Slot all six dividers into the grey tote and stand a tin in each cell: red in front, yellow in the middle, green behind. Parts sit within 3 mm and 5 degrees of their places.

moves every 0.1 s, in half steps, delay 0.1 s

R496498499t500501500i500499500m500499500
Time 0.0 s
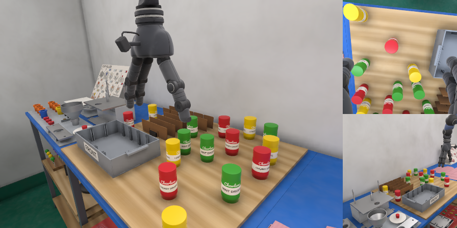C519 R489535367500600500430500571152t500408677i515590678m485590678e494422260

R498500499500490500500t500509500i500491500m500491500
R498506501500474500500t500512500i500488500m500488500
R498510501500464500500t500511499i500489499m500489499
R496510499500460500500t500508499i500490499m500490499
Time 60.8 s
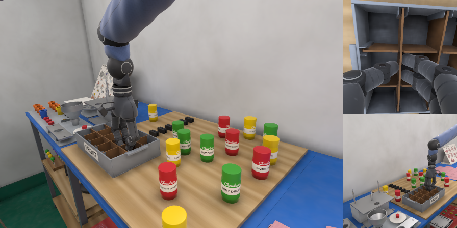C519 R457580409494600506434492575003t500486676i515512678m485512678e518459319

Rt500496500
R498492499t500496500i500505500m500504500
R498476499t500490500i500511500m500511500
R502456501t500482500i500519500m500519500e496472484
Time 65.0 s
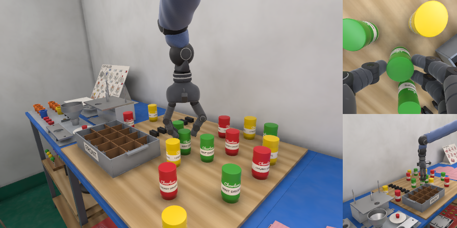C519 R507574416500600501400500504040t500467676i515529678m485529678e516448314

Rt500509498i500492499m500497499
R498500501t500514496i500489498m500493498
Rt500512497
Rt500509498i500492498m500494498
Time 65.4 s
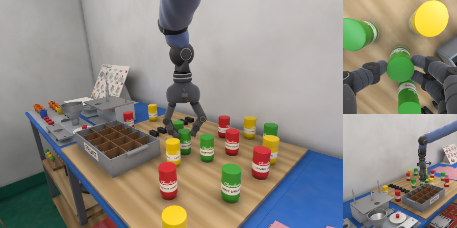C519 R507574417500600501400500504037t500469676i515528678m485528678e516449315

Rt500510497i500491497m500493498
Rt500512497i500489497m500492498
R496486501t500513496m500491498
R492466500i500489497
R480442498t500511497i500490498m500493498e489466495
R461424497t500508498i500492498m500495499
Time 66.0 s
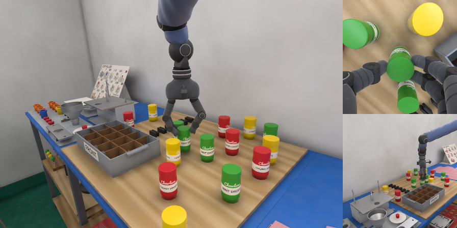C519 R506569416500600501400500504036t500469676i515528678m485528678e515447314

R440422497t500510497i500491497m500494498
R425434494t500511497i500490497m500492498
R416446496t500513497i500489497e482458505
R410462494e471440514
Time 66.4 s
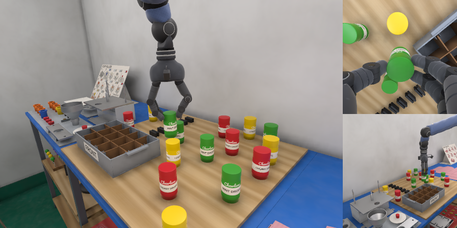C519 R493555415501600501400501504036t500469676i515528678m485528678e512437312

R414480495e476454518
R426496497m500491498e491486516
R449510497
R470516497
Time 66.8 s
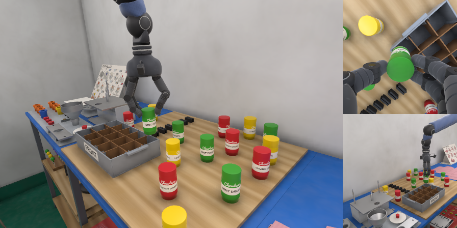C519 R477551414501600501400501504036t500469676i515528678m485528678e507428316

R485514500
hold
hold
R496498501
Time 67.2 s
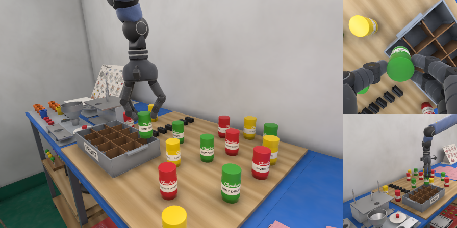C519 R474554414500600501400500504036t500469676i515528678m485528678e508430317

R496514501
R498534501
R498550501
R498556499e509534519
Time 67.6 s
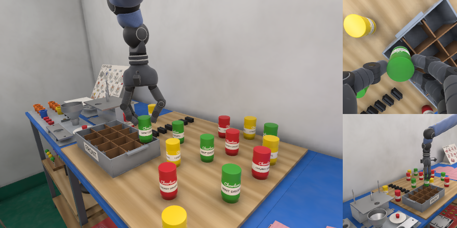C519 R474560414500600500400500504036t500469676i515528678m485528678e509432319

R498552499
R496540501500500500500
R496530499
R498520499
